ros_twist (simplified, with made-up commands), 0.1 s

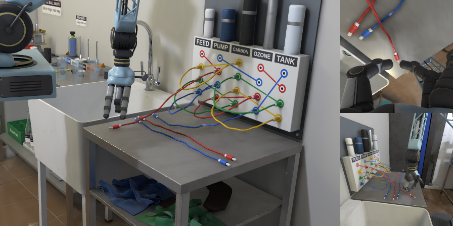R 468 216 922, -4 -6 -100, -45 -89 7, 15, tips 0 -20 158, 30 124 157, 0 18 160, -30 124 157. Base. Camera -33 -1335 1436, 40 87 -30, 91 -40 5

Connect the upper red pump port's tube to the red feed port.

twist: {linear: {x: 0.002, y: 0.004, z: -0.125}, angular: {x: -0.07, y: -0.14, z: 0.15}}
gripper: {position: 0.015}
thumb: {thumb_x: 0.000, thumb_y: 0.000, thumb_z: 0.000}
index: {index_x: 0.000, index_y: 0.000, index_z: 0.000}
middle: {middle_x: 0.000, middle_y: 0.000, middle_z: 0.000}
ring: {ring_x: 0.000, ring_y: 0.000, ring_z: 0.000}
cmd_vel: {linear: {x: 0.000, y: 0.000}, angular: {z: 0.00}}
